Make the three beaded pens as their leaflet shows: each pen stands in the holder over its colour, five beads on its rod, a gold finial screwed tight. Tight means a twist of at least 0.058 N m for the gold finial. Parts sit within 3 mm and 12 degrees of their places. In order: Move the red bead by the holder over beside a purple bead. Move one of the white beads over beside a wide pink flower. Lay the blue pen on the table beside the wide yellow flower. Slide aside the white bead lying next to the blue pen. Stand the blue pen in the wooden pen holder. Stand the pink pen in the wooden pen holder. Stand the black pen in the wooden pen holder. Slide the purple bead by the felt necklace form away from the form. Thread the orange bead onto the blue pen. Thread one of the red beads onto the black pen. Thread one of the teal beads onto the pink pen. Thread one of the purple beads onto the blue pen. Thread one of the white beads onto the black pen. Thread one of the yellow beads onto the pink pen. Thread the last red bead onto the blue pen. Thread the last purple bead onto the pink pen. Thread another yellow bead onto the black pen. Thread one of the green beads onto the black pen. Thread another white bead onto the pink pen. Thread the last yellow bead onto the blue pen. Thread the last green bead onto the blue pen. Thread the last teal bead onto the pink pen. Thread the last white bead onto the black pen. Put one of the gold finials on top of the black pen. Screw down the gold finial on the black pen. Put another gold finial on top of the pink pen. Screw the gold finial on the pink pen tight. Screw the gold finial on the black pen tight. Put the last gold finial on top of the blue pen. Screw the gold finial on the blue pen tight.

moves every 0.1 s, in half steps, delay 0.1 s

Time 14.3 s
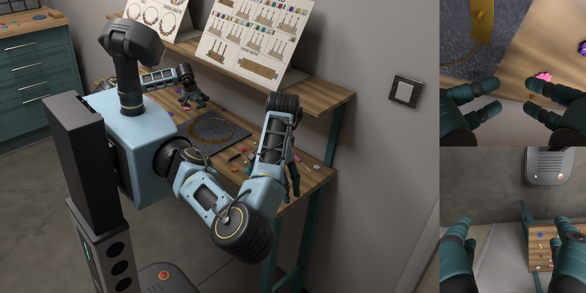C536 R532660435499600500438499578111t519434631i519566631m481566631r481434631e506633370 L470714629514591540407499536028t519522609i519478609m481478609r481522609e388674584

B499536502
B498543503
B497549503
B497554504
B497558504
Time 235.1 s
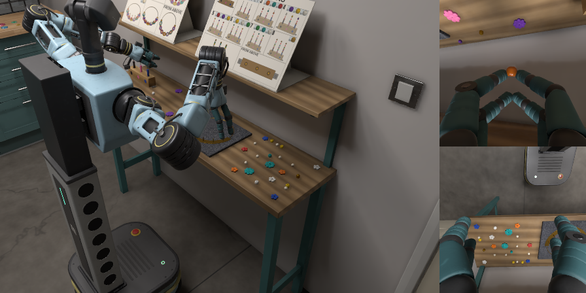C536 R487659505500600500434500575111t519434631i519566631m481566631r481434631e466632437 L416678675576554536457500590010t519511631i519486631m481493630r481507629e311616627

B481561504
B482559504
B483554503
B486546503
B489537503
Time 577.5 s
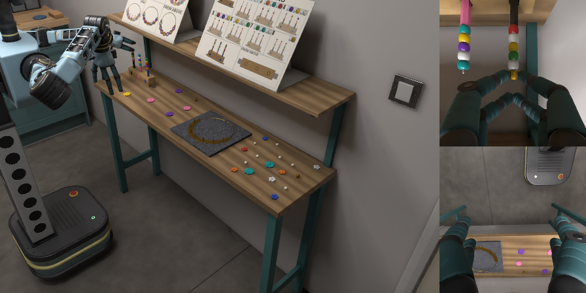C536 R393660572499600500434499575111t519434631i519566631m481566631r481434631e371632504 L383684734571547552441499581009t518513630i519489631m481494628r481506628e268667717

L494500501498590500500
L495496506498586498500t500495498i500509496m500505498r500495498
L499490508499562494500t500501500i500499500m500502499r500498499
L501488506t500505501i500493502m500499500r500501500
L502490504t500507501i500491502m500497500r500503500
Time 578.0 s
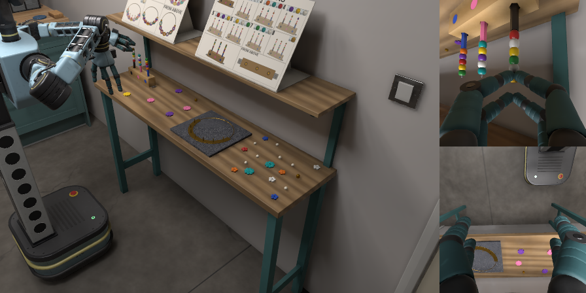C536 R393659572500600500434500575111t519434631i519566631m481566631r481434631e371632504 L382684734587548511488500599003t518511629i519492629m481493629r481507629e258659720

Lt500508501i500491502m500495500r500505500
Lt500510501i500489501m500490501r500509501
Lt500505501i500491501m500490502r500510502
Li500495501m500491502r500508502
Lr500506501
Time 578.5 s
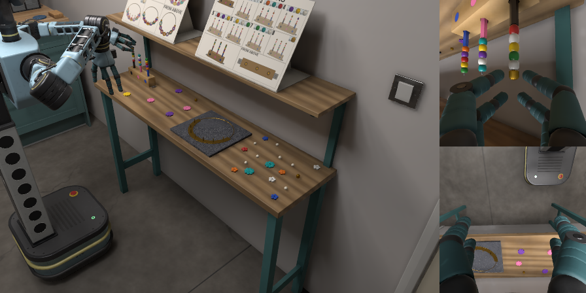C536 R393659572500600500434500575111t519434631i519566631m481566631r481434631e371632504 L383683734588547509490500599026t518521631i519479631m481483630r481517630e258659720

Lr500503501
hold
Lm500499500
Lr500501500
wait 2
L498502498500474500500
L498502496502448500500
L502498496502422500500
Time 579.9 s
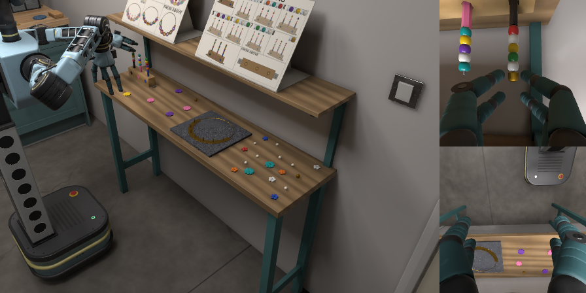C536 R393660572500600500434500575111t519434631i519566631m481566631r481434631e371632504 L383684735569548555438500578019t518517631i519482631m481482631r481518631e270665718

Lt500495500i500504500m500504500r500495500
Lt500495500i500504500m500504500
Lt501500500i500499500m500504500r500496500
Lt500498499i500502499m500501500r500499500
Lt500495498i500508497m500505498r500495498
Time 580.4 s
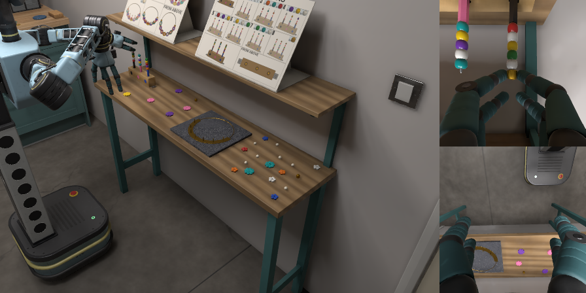C536 R393659572500600500434500575111t519434631i519566631m481566631r481434631e371632504 L383683735566547559433500575012t518513632i519485631m481488631r481512631e272666717

Lt500492497i500513495m500509496r500491496
L496500500500516500500t500491496i500515494m500511495r500489495
L494500499500548500500
L492502499500576500500t500491497
L492500501498588500500
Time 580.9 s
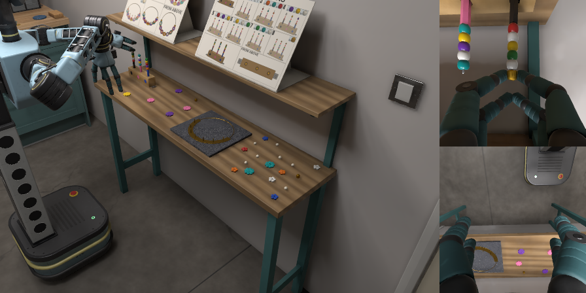C536 R393660572499600500434499575111t519434631i519566631m481566631r481434631e371632504 L383684735573548549445499583007t518510630i519488631m481494628r481506628e265664718

L494496503498588498500t500494498i500510496m500505498
L495492506498566496500t500497499i500504498m500502499r500498499e469460507
Lt500501500i500499500m500499500r500501500e485472505
L496490504500516496500t500503500i500497500m500497500r500503500
Lt500505500i500496500m500496500r500504500
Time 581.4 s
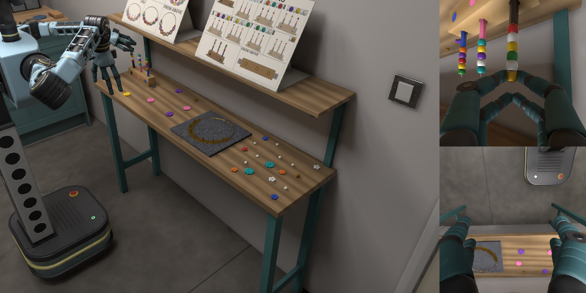C536 R393660572499600500434500575111t519434631i519566631m481566631r481434631e371632504 L383684734587547510488500599007t518510631i519487630m481492629r481507629e259658720

L496494500500502498500t500509500i500492500m500491501r500510501
L498498500i500492500m500490502r500510502
Li500495501r500509502
Lm500494501r500506501
Lm500497501r500504501
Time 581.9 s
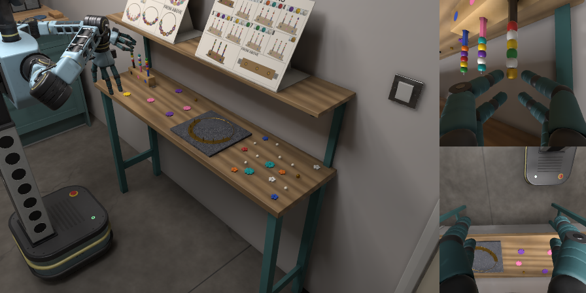C536 R393659572500600500434500575111t519434631i519566631m481566631r481434631e371632504 L383683734588547509490500599024t518519631i519480631m481483630r481517630e258658720

Lt501501501m500498501
hold
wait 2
L490502495500474502500
L485504490500448502500
L485500490500424500500
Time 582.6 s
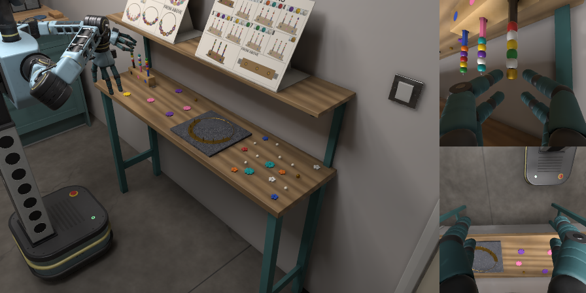C536 R393659572500600500434500575111t519434631i519566631m481566631r481434631e371632504 L383684734587547511487500599026t519521632i519479631m481480631r481521631e258658720

L494494495502408498500
L500490500503408494500t500494500i500506500m500505500r500495500
L502490500503434494500
L500492500t500494500i500506500m500505500r500495500
Lt500494500i500506500m500505500r500495500
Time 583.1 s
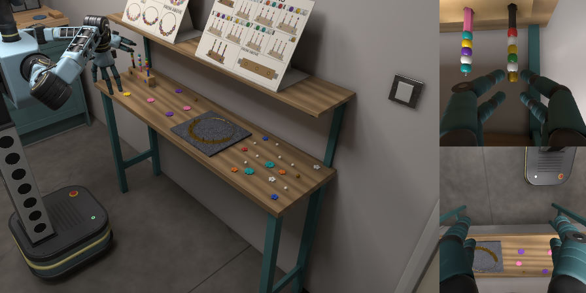C536 R393660572499600500434500575111t519434631i519566631m481566631r481434631e371632504 L381684734568547557436500577016t519516632i519484631m481483631r481517631e269665718

Lt500495500i500506500m500505500r500495500
Lm500505500r500495500
L498500500500512500500t500496498i500505498m500503499r500497499
L498502500500546502500t500493497i500510496m500506497r500494497e449478509
L496502502500574502500t500492496i500512494m500508496r500492496
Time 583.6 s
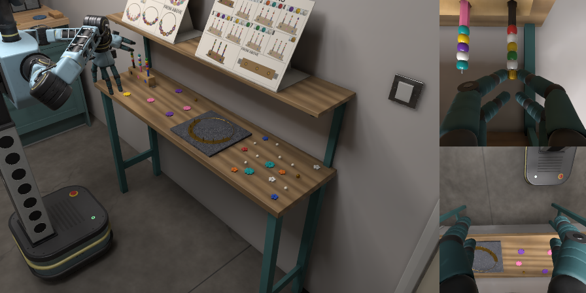C536 R393659572500600500434500575111t519434631i519566631m481566631r481434631e371632504 L381684734567547558434500575010t519512632i519486632m481489631r481511631e270666718

L496500502498588500500i500513494
L500498504498588498500t500492497i500513494m500506497r500494497
L501494506498568496500t500496499i500506498m500502499r500498499
L503488508501540494500t500500501i500499500m500499500r500501500
Lt500502500i500497501m500496501r500504501e496486502
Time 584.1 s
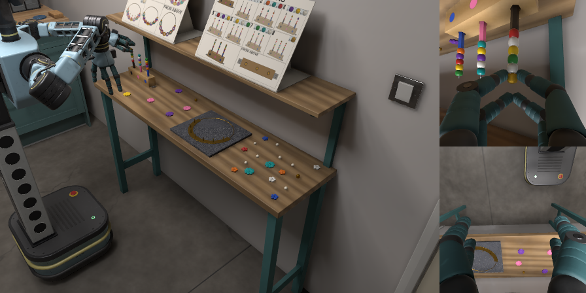C536 R393659572500600500434500575111t519434631i519566631m481566631r481434631e371632504 L382685733586549516482500598009t519512631i519487631m481494628r481507628e258658720

L498492502t500504500i500495500m500494501r500505501
Lt500509499i500492500m500490501r500509501
Li500494499m500490501r500510501
Lm500492501r500508501
Lt500501500i500499499m500495501r500505501
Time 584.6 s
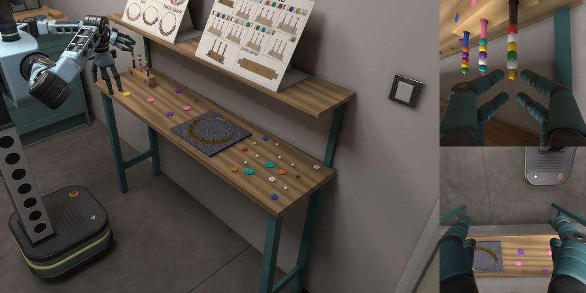C536 R393659572500600500434500575111t519434631i519566631m481566631r481434631e371632504 L382683734588547509489500599024t519520631i519480632m481485630r481515630e258657720

Lr500503501
hold
hold
L496502496500476500500
L497502492500450500500
L499500492500426500500
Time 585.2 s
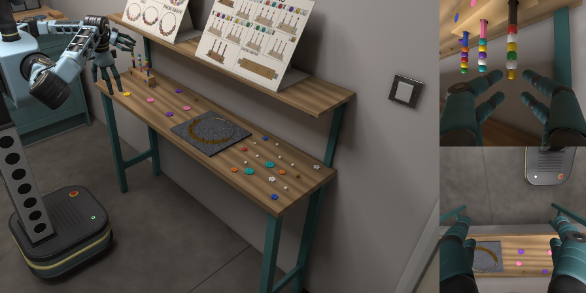C536 R393659572500600500434500575111t519434631i519566631m481566631r481434631e371632504 L382684734587548514484500599026t519521631i519479631m481480631r481520631e258658720

L502492496500408496500e569536493
L504488500501408494500t500495500i500504500m500504500r500495500
L504488500503434494500
L500490498502464496500t500495500m500504500
Lt500495500i500504500m500504500r500495500
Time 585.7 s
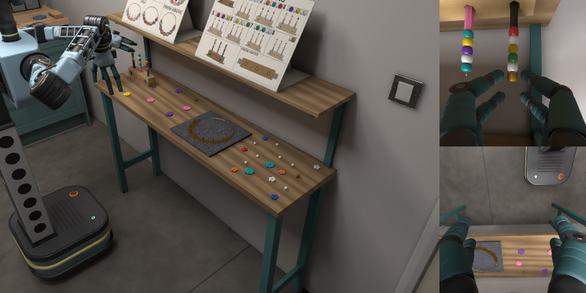C536 R393659572500600500434500575111t519434631i519566631m481566631r481434631e371632504 L382684734569548554438500579020t519517631i519481631m481482631r481517631e269663718

L496498500t500495500i500504500m500504500r500495500
Lt500495500m500504500
Li500504500m500504500r500496500
Lt500499500i500501500m500501500r500499500
Lt500496498i500506498m500504498r500495498
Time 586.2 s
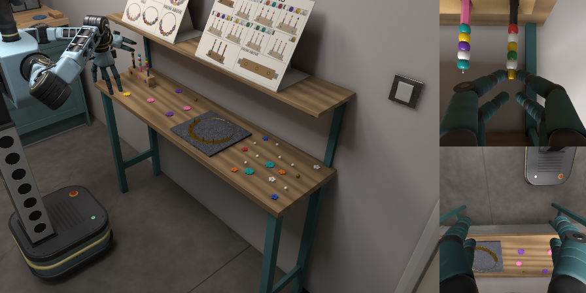C536 R393659572500600500434500575111t519434631i519566631m481566631r481434631e371632504 L382683734566547559433500575011t519511631i519484631m481488631r481511631e271664718

Lt500493497i500511496m500509496r500491496
L498500500500512500500t500492496i500513495m500510495r500489495
L496500500500546500500
L494502501500574500500t500492497i500513495m500507498r500493497
L494500503498586500500
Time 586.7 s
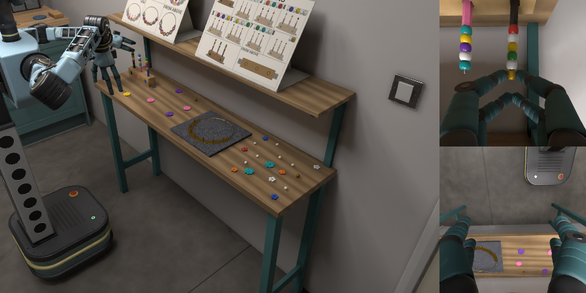C536 R393660572499600500434499575111t519434631i519566631m481566631r481434631e371632504 L382684734570547554439500579009t519510630i519486631m481493628r481505628e269663718

L495498506498586498500
L499492506498568496500t500497499i500504498m500503498r500497498
L503488508501542494500t500503501i500495502m500500499r500500499
L504488504t500505501i500492502m500497500r500502500
Lt500507501i500491502m500496500r500504500
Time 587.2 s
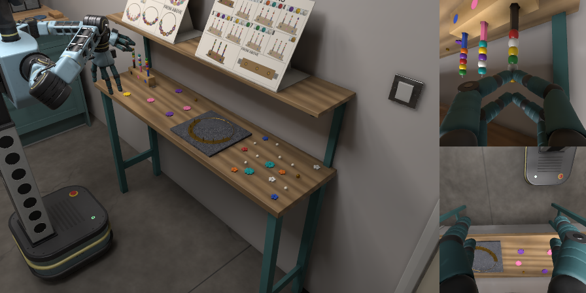C536 R392659572500600500434500575111t519434631i519566631m481566631r481434631e371632504 L382684734587548511487500599000t519507629i519492628m481493629r481506629e258657720

L500496498500502498500t500511501i500488501m500492501r500510501
Lt500512501m500491502r500511502
Lt500508501i500495501m500492502r500510502
L498498500t500503500i500500501m500494501
Lt500499500m500496501r500504501
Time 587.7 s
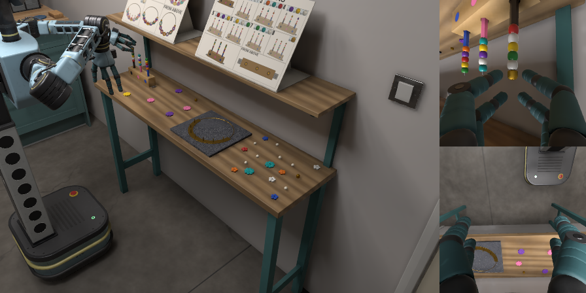C536 R393659572500600500434500575111t519434631i519566631m481566631r481434631e371632504 L383684734588547509490500599027t519521631i519478631m481484630r481517630e258656720

Li500501500
hold
Lm500499500
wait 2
L496502496500476502500
L497502494500450502500
L501500494500428500500
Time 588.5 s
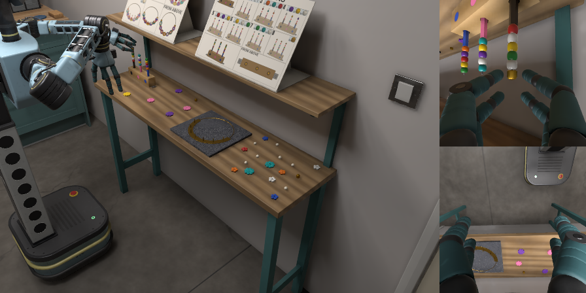C536 R393659572500600500434500575111t519434631i519566631m481566631r481434631e371632504 L382684734587548514484500599025t519520631i519479631m481479631r481520631e259657720

L504494496500410496500e571540491
L506490501503408494500t500495500i500505500m500505500r500495500
L504488500503430494500
Lt500495500i500505500m500505500r500495500
Lt500495500i500505500m500505500r500495500
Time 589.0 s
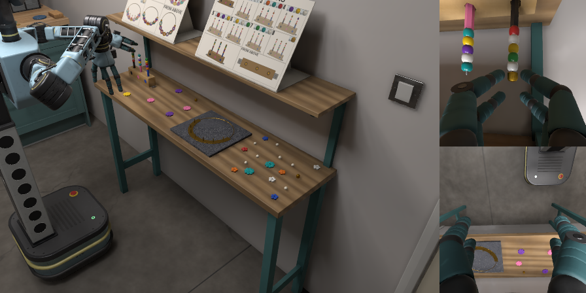C536 R393659572500600500434500575111t519434631i519566631m481566631r481434631e371632504 L383684734569548554438500579019t519517631i519482631m481482631r481518631e270663718

Lt500495500i500505500m500505500r500495500
Lt500495500i500505500m500505500r500495500
L498500500500510500500t500498499i500503499m500502499r500498499
L494502499500542500500t500496497i500508496m500505497r500494497
L492502501500572502500t500493496i500513494m500509495r500490495e420470512
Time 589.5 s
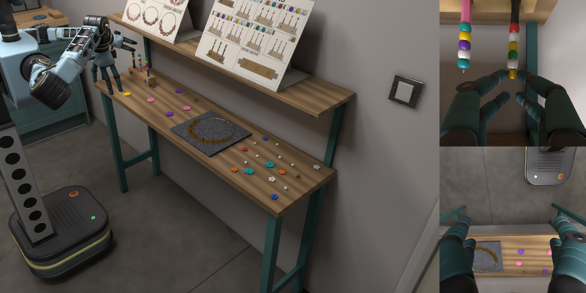C536 R393659572500600500434500575111t519434631i519566631m481566631r481434631e371632504 L383683734566547558434501575011t519513632i519486632m481489631r481511631e272664718

L490502503500586500500t500491496i500513494m500510495r500490495e420456512
L492500503498586498500m500507497r500493497e443456508
L497496508498570496500t500496499i500507498m500503499r500498499e467468505
L499492508499544494500t500501500i500501500m500499500r500501500
Lt500503500i500498500m500497500r500503500
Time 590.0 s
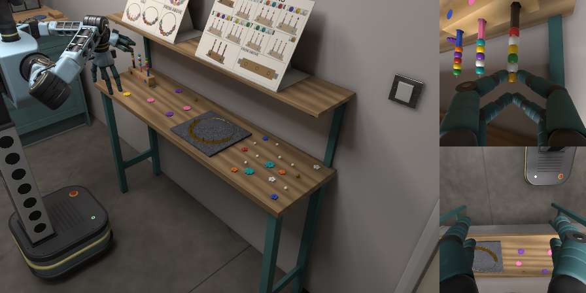C536 R392659572500600500434500575111t519434631i519566631m481566631r481434631e371632504 L382684733586549517480500598009t519512630i519487631m481493628r481506628e259657720

Lt500505500i500496499m500495500r500505500
Lt500507500i500493499m500492501r500509501
L498496498t500506501i500494500m500491502r500510502
Lm500492502r500509502
Lm500494502
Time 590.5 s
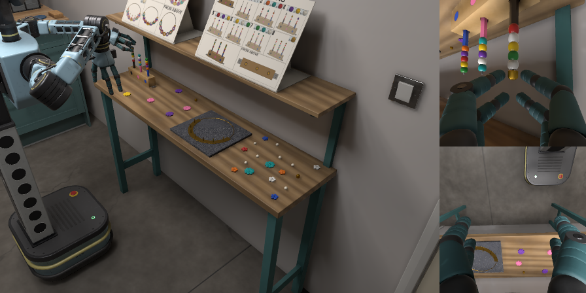C536 R393659572500600500434500575111t519434631i519566631m481566631r481434631e371632504 L383683734588547509489501599022t519519630i519481630m481486629r481514629e258656720

hold
Lr500502501
hold
Lm500499500
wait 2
L494502495500476502500
L493502493500450502500
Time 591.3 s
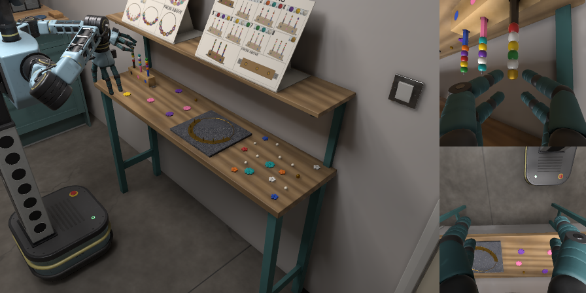C536 R393659572500600500434500575111t519434631i519566631m481566631r481434631e371632504 L383683734588547510489501599025t519520631i519480631m481480631r481521631e258656720

L495500493502426502500
L502494498502408498500
L506490503502408496500t500495500i500504500m500504500r500495500e588536489
L504490502503434494500
L500492500502464496500t500495500i500504500m500504500r500495500
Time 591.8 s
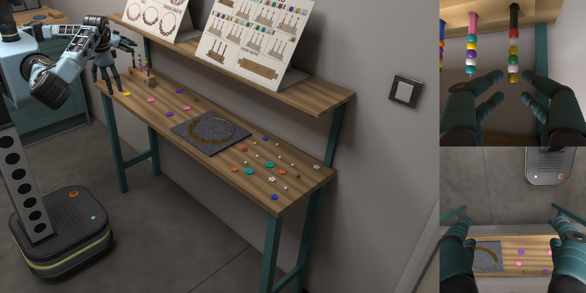C536 R393659572500600500434500575111t519434631i519566631m481566631r481434631e371632504 L383684734571548551441500581022t519518631i519481631m481481631r481519631e269663719

Lt500495500i500504500m500504500r500495500
Lt500495500i500504500m500504500r500495500
Lt500495500i500504500m500504500r500495500
Lt500499500i500501500m500504500
Lt500499500m500501500r500499500
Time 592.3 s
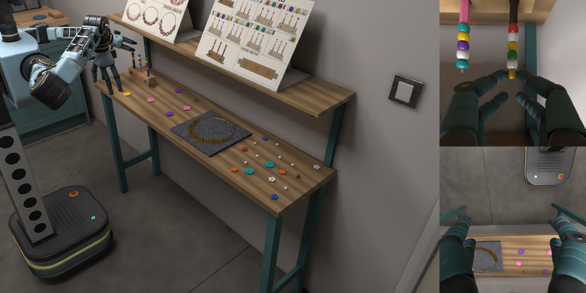C536 R393659572500600500434500575111t519434631i519566631m481566631r481434631e371632504 L382683735566547559433500575011t519512631i519485631m481486631r481512631e271663718

Lt500496498i500506498m500504498r500495498
Lt500492497i500511496m500508497r500491496
L496500500500512500500t500491496i500514495m500511496r500488495
L494502499500546500500
L492502499500574500500t500491497m500507497
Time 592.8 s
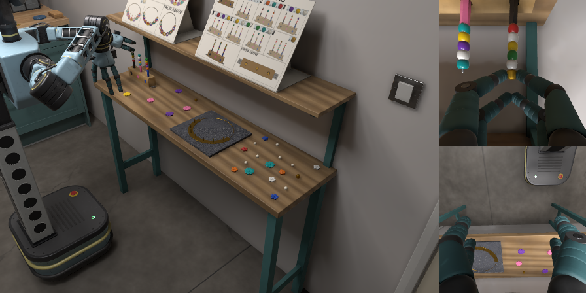C536 R393659572499600500434500575111t519434631i519566631m481566631r481434631e371632504 L383683735568547556436500577009t519511631i519486631m481493629r481505629e271663718

L492502501498586500500i500513495e423460510
L494500503498584500500
L499494508498568496500t500495498i500507497m500504498r500496498
L499490508501542494500t500500499i500501500m500501500r500499500
Lt500502500i500498500m500498500r500502500
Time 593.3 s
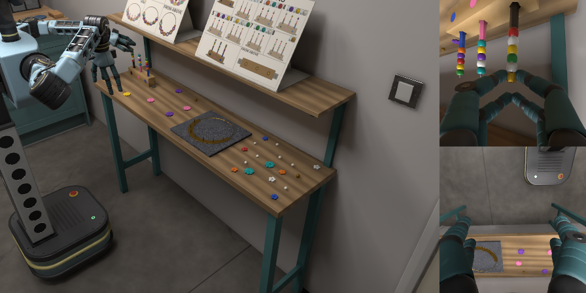C536 R393659572500600500434500575111t519434631i519566631m481566631r481434631e371632504 L383684734587548512487500599009t519511631i519485631m481492629r481505629e258655720

Lt500504500i500496500m500496500r500504500
L498496500t500509500i500492500m500491501r500511501
Lt500509500i500492500m500490501r500512501
Lt500506500i500497500m500492501r500510501
Lm500495501r500506501
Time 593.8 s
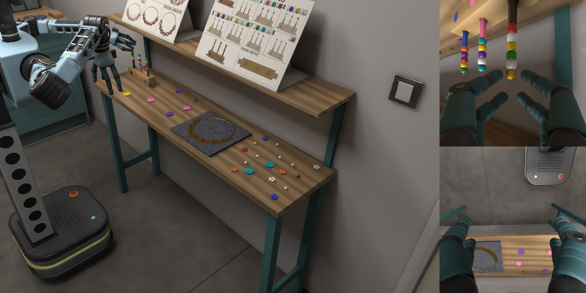C536 R393659572500600500434500575111t519434631i519566631m481566631r481434631e371632504 L383683734588547509489500599027t519521631i519477631m481483630r481517630e258655720

Li500502500m500497501r500504501
hold
hold
L495502493498478502500m500499500
L493502491498454502500
L493500489500432500500
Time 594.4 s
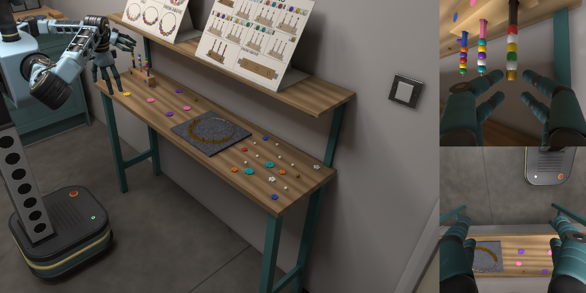C536 R393659572500600500434500575111t519434631i519566631m481566631r481434631e371632504 L382684734586549517480501598026t519521631i519479631m481480631r481521631e258656720

L499494494502414498500e561534494
L504490498503408494500t500495500i500505500m500505500r500495500
L504488500503428494500
Lt500495500i500505500m500505500r500495500
Lt500495500i500505500m500505500r500495500
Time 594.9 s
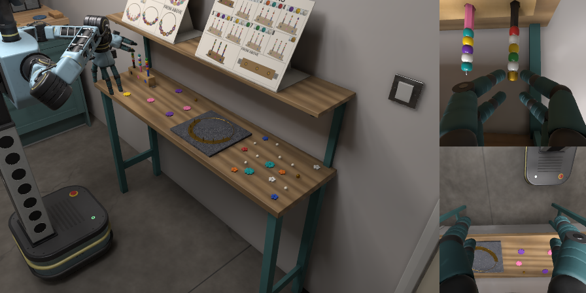C536 R393660572499600500434500575111t519434631i519566631m481566631r481434631e371632504 L382684734567547557435500576017t519516631i519484631m481484631r481516631e270662719

L496498500500494498500t500495500i500505500m500505500r500495500
Lt500495500i500505500m500505500r500495500
Lt500499499i500504499m500503499r500497499
Lt500496498i500509496m500506497r500494497
Lt500493496i500513494m500510495r500490495
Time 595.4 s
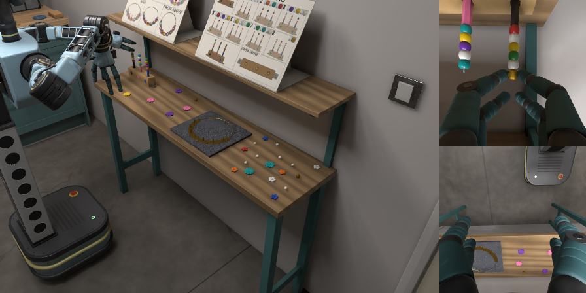C536 R393659572500600500434500575111t519434631i519566631m481566631r481434631e371632504 L382683734566547558433501575011t519513631i519486632m481489631r481511631e271662718

L498498500
L498498500500508500500t500491497i500513495m500507497r500492497
L496500502500538502500
L494502501500570502500e425470510
L492500503500584500500t500492497r500494497
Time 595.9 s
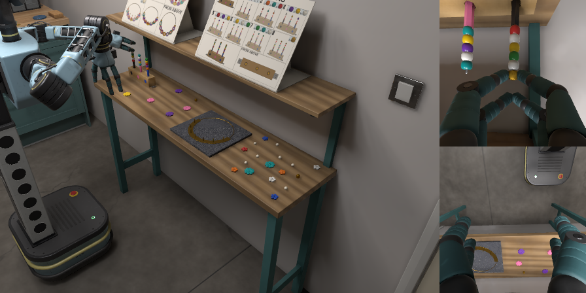C536 R393660572499600500434499575111t519434631i519566631m481566631r481434631e371632504 L382684734571548551442500581008t519512631i519488631m481494628r481506629e269662719

L493498505498586498500
L499492508498574496500t500497499i500505498m500505498r500496498
L503490508501548494500t500502501i500497502m500501500r500499500
L503488506t500504501i500493502m500498500r500501500
L502492502500508496500t500506501i500491502m500496500r500504500
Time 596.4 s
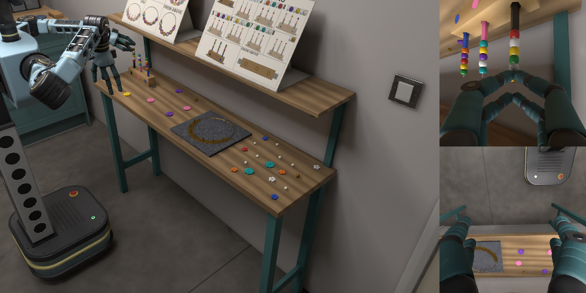C536 R393659572500600500434500575111t519434631i519566631m481566631r481434631e371632504 L382684734587548510488501599000t519509629i519493629m481493629r481506629e258654720

Lt500509501i500489501m500493500r500508500
Lt500511501i500488500m500490501r500511501
Lm500491502r500510502
Lt500503500i500496500m500493502r500507502
Lr500504501
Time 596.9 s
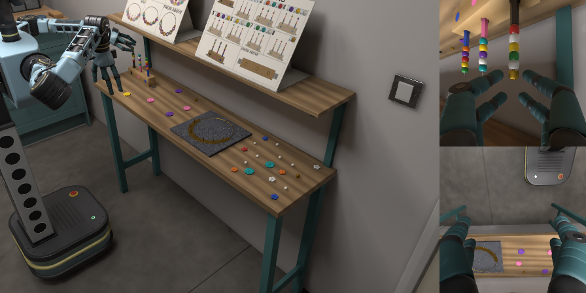C536 R393659572500600500434500575111t519434631i519566631m481566631r481434631e371632504 L383683734588547509490501599027t519522631i519478631m481482630r481518630e258654720

Lt500499500
Lr500502500
Lm500499500
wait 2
L496500496500476502500
L498502496502452502500
L500500496502430500500
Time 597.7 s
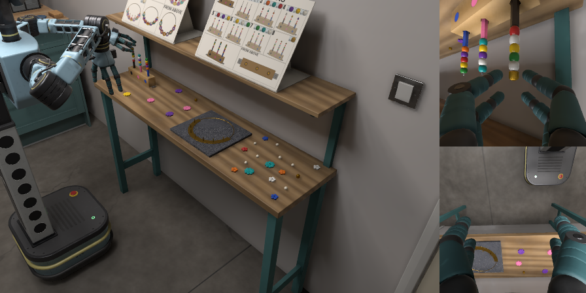C536 R393659572500600500434500575111t519434631i519566631m481566631r481434631e371632504 L382684734587548513484501599026t519521631i519479631m481480631r481521631e258654720

L504494500502412498500
L506490503503408494500t500496500i500504500m500505500r500496500
L504488502503428494500
Lt500496500i500504500r500496500
Lt500496500i500504500m500505500r500496500
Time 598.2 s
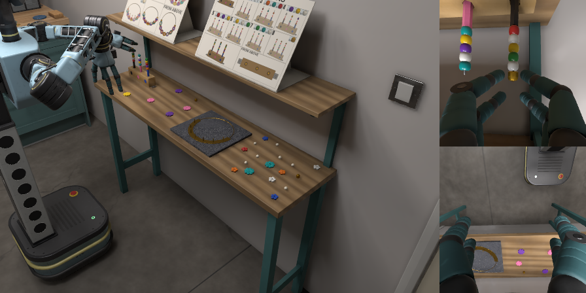C536 R393660572499600500434500575111t519434631i519566631m481566631r481434631e371632504 L383684735567547557435500576019t519517631i519482631m481484631r481518631e271661719

L496498500t500496500i500504500m500505500r500496500
Lt500496500i500504500r500496500
Lt500496500i500504500m500504500r500496500
Lt500501500i500499500r500496500
Lt500498499i500503499m500503499r500498499
